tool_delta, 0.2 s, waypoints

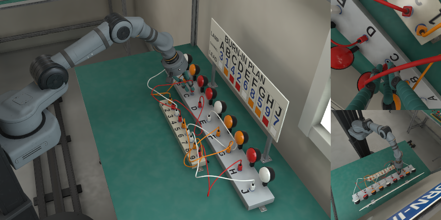R 96 1069 1302, 41 91 12, -85 42 -31, 17. Base. Camera 1945, -1 68 73, 100 2 0

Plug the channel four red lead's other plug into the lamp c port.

R499504507500500500491 B500500500
